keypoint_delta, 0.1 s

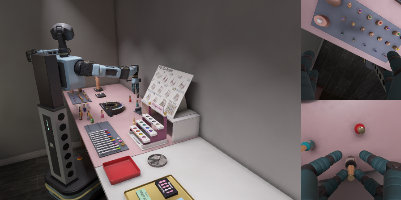R -146 589 1910, 0 100 0, -25 0 97, 26, tips 19 -21 131, 19 21 131, -19 13 132, -19 -13 132. L -816 442 2087, 0 100 0, 82 0 -58, 112, tips 19 66 131, 19 -66 131, -19 -66 131, -19 66 131. Base. Camera 1458, 0 33 94, 100 1 0

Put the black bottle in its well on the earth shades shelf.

R509492495501500495499500504i500501500m500493498r500507498 L500500500 B500500500
